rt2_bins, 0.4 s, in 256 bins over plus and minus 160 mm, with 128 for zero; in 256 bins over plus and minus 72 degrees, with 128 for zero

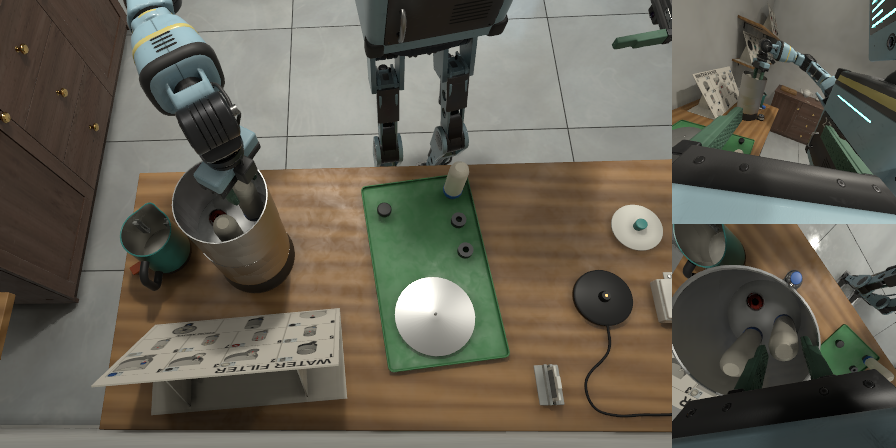R 438 -477 325, -1 0 -100, -76 65 0, 47. L 324 181 470, -7 -99 -9, -99 6 12, 110. Base. Camera 869 -331 1148, -37 1 -93, 18 98 -6

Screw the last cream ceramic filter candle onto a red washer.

0 128 130 156 127 127 131 147 128 128 128 128 128 128 0 128 128 128
